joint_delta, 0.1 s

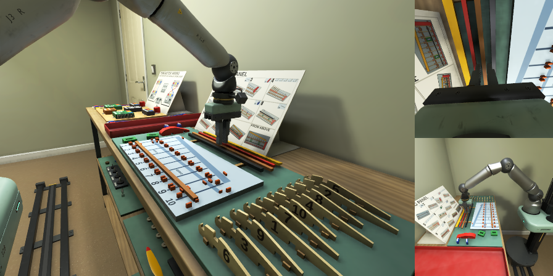R joints -6 45 1 76 0 59 97, 661 68 46, 0 0 -100, -100 1 0, 13. Torso joints 488. Camera 265 -420 250, 54 78 -30, 82 -57 1

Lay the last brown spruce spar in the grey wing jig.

R499507499504501489500500
